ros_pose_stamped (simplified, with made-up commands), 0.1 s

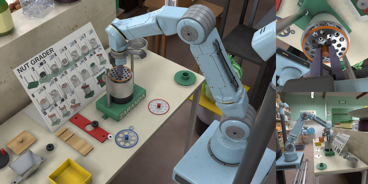R 549 85 191, 0 0 -100, 82 -58 0, 13. Base. Camera -159 844 1091, 45 -55 -70, -78 -63 0
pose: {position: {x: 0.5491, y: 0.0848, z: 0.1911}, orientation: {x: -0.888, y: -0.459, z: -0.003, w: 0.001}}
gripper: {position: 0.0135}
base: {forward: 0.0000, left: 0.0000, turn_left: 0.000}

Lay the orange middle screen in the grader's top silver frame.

pose: {position: {x: 0.5491, y: 0.0847, z: 0.1855}, orientation: {x: -0.888, y: -0.459, z: -0.003, w: 0.001}}
gripper: {position: 0.0000}
base: {forward: 0.0000, left: -0.0001, turn_left: 0.000}
